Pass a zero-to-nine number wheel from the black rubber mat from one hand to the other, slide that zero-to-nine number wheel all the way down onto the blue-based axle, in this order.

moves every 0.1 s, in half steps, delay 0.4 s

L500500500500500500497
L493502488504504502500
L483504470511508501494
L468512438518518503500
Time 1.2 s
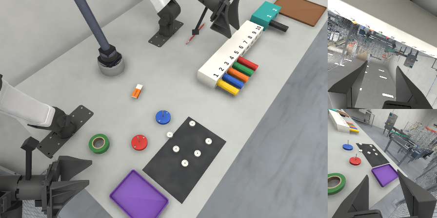C557 R457628285597525507518455413075 L563626413575529441558515580075

L448520403526528507494
L437522381532534508500
L433522369535536505495
L432522365537536504500
L433524364537536504494
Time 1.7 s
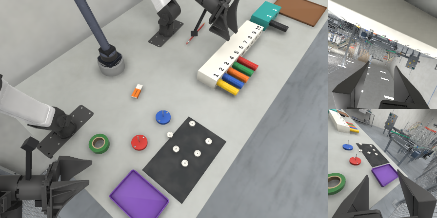C557 R457628285597525507518455413075 L559629406569534436564513576060

L431524363537538504500
L426524361535542508494
L421528361535544508500
L415532360536546509500
L413544364536546509500
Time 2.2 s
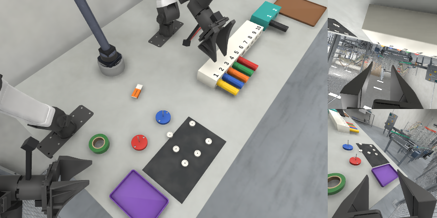C557 R457628285597525507518455413075 L547633385551548429579505561049

L413554367539546510500
L419562381537544511500
L426568395536540509500
L436564415530536509500
L446558436526530507500
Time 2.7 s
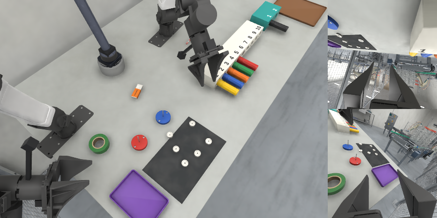C557 R457628285597525507518455413075 L535637359531562428592500540043

L458544457521524506500
L470530475
L483514488510510502500
L492504496504504502500
L497498497
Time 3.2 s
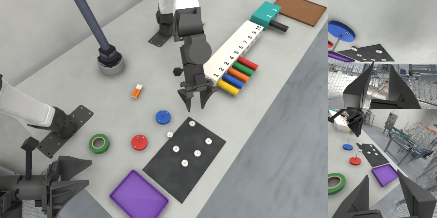C557 R457628285597525507518455413075 L524647341514574434598500520043

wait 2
L506504485497502500500
L511512476496504498500
L512524467
L513534462496508498500
L512536457
L511532460494508499500
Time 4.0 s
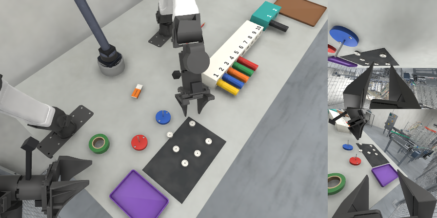C557 R457628285597525507518455413075 L523648340511576436598500518043

L510522461
L508512465
L508506468
L507500474
L503498482494502499500
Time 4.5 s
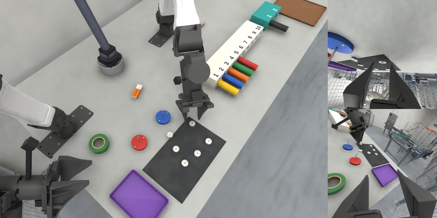C557 R457628285597525507518455413075 L523655337510577437599500516043

L501496489497502500500
hold
hold
L501498492499502498472
hold
hold
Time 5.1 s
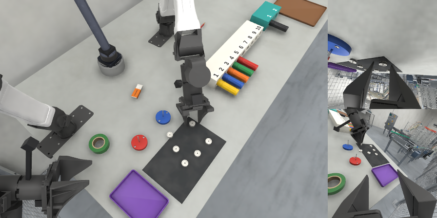C557 R457628285597525507518455413075 L524656336509576436599500515043

hold
hold
L502498493497502500495
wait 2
L492460491495500504500
L486424489492496509500
L483382488488490517500
L483344488484482528500
L480330485478476536500
L473342486475472546500
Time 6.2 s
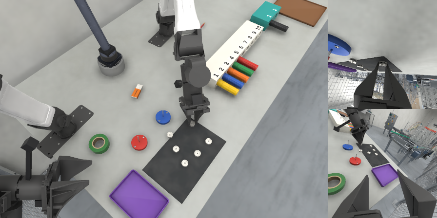C557 R457628285597525507518455413075 L523656336509577436599501515019

L468382492477468552500
R501500502501500502497 L466424499483468558500
R512500511504494505500 L462446500485468561500
R526496523506488511494 L459446497483468562500
R546482532509480518500 L459438494479468560500
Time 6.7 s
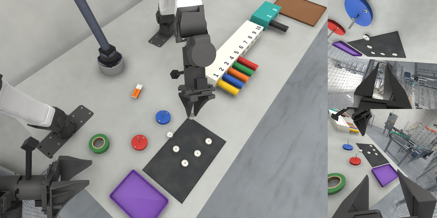C557 R457628285597525507518455413075 L521636332506570429597514522019

R566468540512472524494 L461434493477468560500
R576458546523468528500 L464434488474466560500
R581456553534468532495 L467440485474466560500
R581458553538468534500 L462446485474468560500
R580462554539468535494 L458450483474470560500
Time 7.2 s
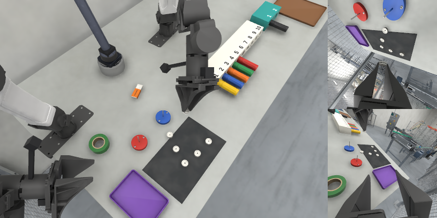C557 R461627288595528515526457413060 L515628332498565424582544536019

R577472554539468538500 L461450483473468558500
R573480552540468540494 L466448481471466557500
R568486553541468541500 L472442481470464555500
R565488555540468543500 L471438480468464556500
R565494558540468543500 L472436479468464556500
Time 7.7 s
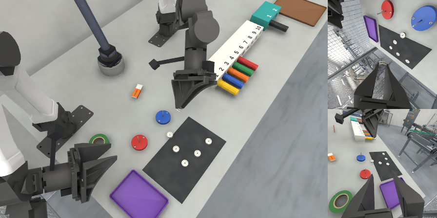C557 R475620298584537539550475417049 L510623331494556418560568542019

R564496564538468541500 L475436479468464556500
R570492564534470532500 L479438481469466554500
R573488565529476526500 L483442483472468548500
R567488557524482520500 L487446487474474541500
R557488549520488515500 L491450489478478533500
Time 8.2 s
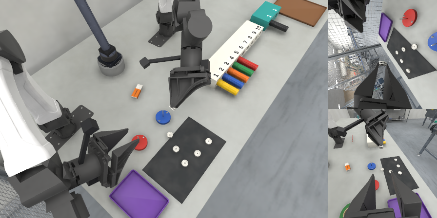C557 R485617306569541560566497425043 L506620329494547412534584542019

R544488532 L495454494482484525500
L497462497
R520494502508502504500 L500472497
R512494498 L502482499494494505500
hold
